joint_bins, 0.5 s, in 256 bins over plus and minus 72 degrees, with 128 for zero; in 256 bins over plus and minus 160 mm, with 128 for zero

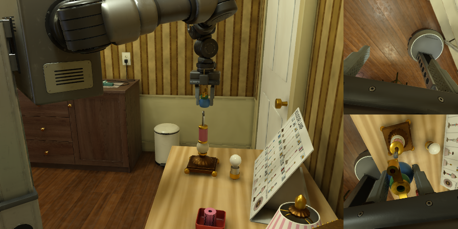R joints 100 6 -114 78 -70 15 -59, 579 -87 1058, 0 0 -100, 65 -76 0, 43. L joints 1 133 3 127 -63 35 136, 332 478 1273, 0 0 -100, 0 -100 0, 110. Torso joints 870. Base. Camera -174 -912 1364, 56 77 -31, 81 -59 -1

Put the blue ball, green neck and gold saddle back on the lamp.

125 123 126 119 129 130 125 90 128 128 128 128 128 128 128 255 128 128 128 128
